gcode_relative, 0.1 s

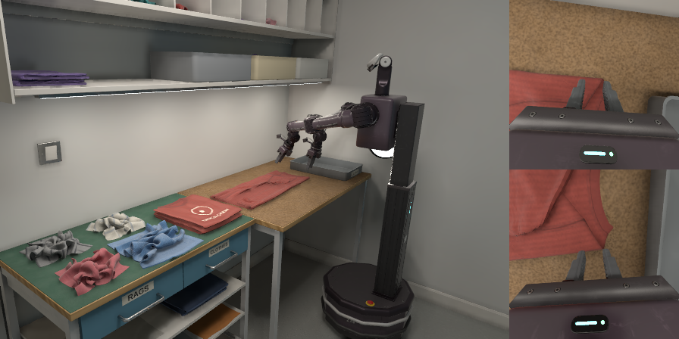R 470 -61 889, 26 0 -97, 0 -100 0, 29. L 691 -48 888, 50 0 -87, 0 -100 0, 30. Base. Camera -539 2028 1517, 54 -79 -28, -82 -57 3

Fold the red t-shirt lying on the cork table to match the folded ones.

T1 G91 G1 X-0.1 Y-0.1 Z-1.4
T2 G91 G1 X0.6 Y0.4 Z-1.7 A0.0 B0.0 C0.0 S30.3
